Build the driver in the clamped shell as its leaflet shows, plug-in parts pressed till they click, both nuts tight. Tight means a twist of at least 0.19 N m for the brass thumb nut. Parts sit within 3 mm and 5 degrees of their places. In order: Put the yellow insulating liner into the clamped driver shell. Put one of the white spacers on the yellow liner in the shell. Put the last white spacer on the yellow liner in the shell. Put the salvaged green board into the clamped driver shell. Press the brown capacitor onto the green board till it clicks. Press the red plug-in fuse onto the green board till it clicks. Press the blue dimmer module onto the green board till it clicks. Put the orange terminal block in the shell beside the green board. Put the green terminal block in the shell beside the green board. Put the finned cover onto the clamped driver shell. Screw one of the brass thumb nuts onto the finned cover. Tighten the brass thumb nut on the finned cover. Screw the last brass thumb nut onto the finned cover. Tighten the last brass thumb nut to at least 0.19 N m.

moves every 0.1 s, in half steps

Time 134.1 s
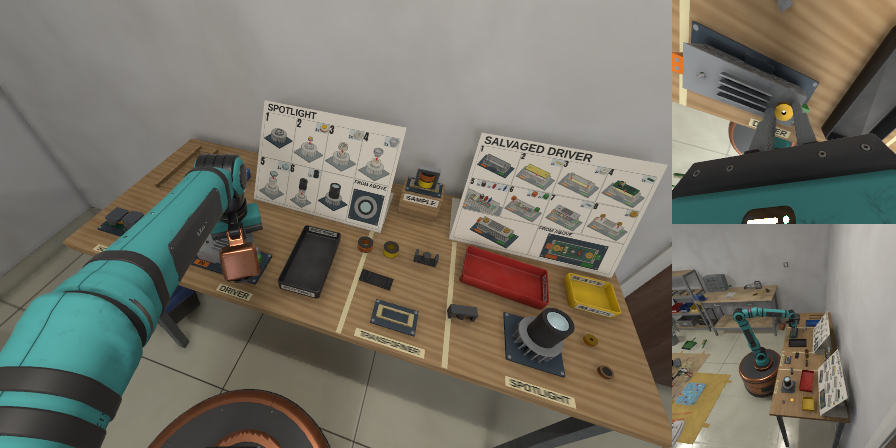C547 R445650366501600500596499527025

R497498499501520502505
hold
hold
R499498498500498500500
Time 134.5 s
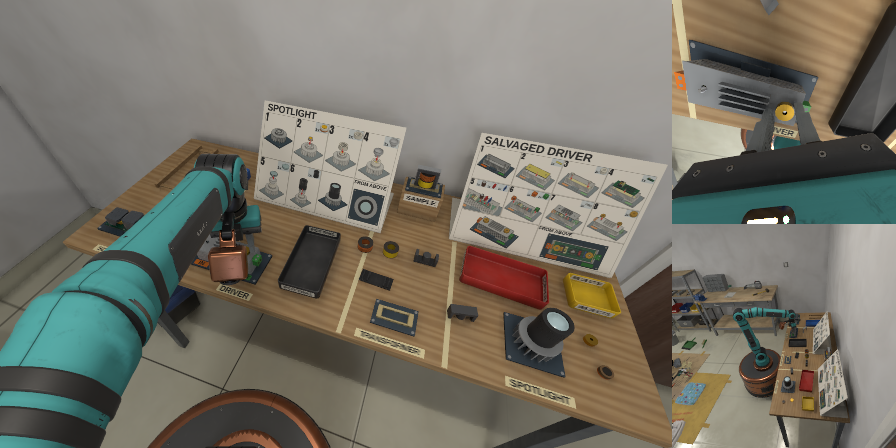C547 R444650366500600500598500518030

R499498498500466500500
R499498498500422500500
R499498498500384500500
R499498498500368500500
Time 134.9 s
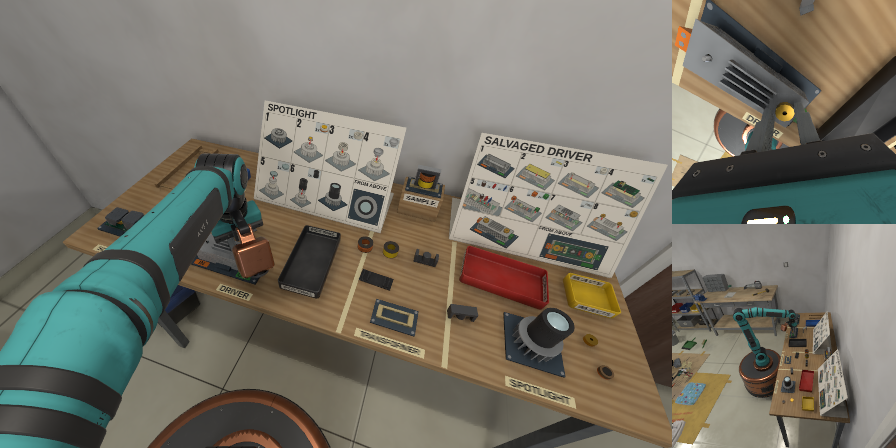C547 R444650366500600500579500561030

R499500498502366499500
R499502498502366499500
R499504498502366499500
R499506498501368497500
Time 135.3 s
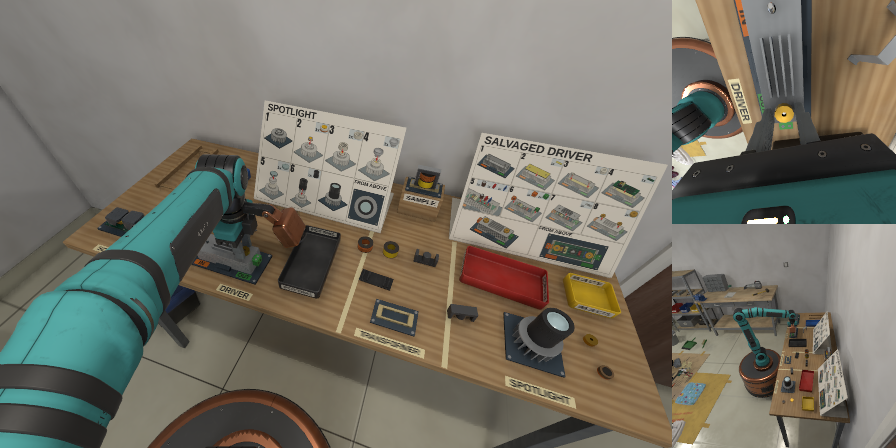C547 R444651366499600500509500600030

R499504498501398497500
R501502497502442499500
R501498497500482500500
hold
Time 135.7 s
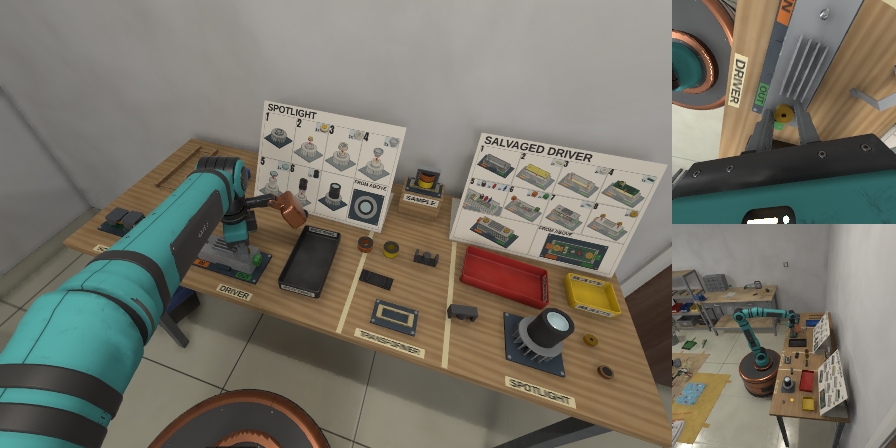C547 R444651366500600500474500597030

R499498498500502500500
R499498498500500500470
hold
R499498498
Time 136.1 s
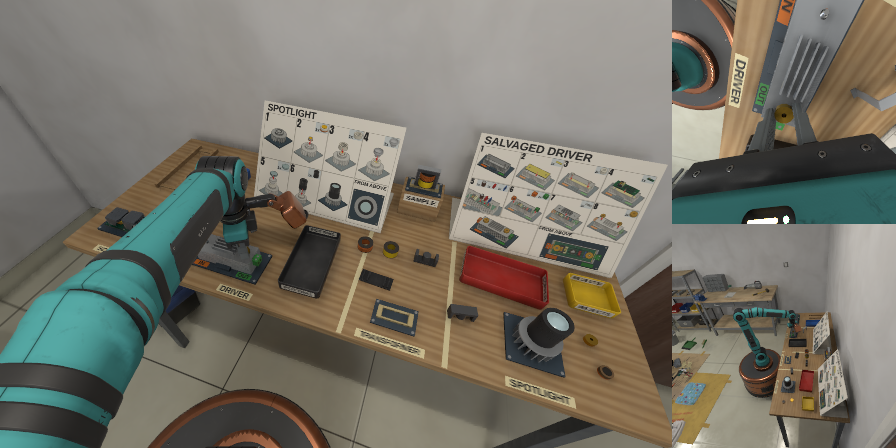C547 R444651366500600500474500597025

hold
R499498498500502500500
R499498498500532500500
R499498498500574500500
R499498498500610500500
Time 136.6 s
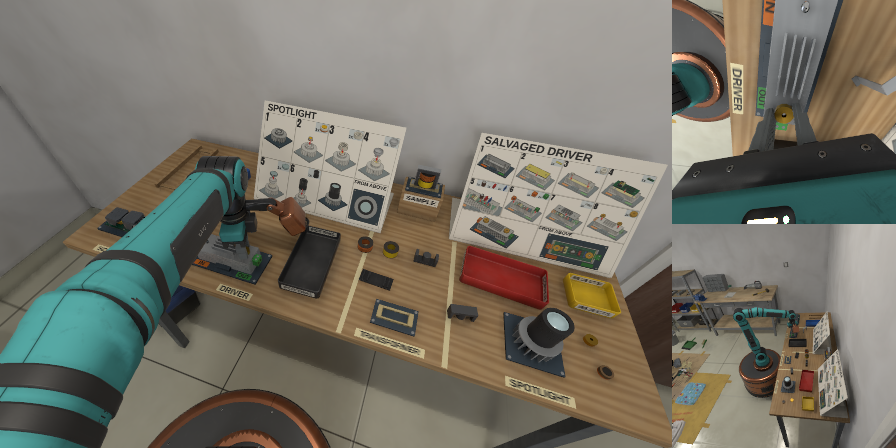C547 R444651366500600500500500600025

R499498498500624500500
R499498498500626500500
R499498498500626500500
R499498498500596500500
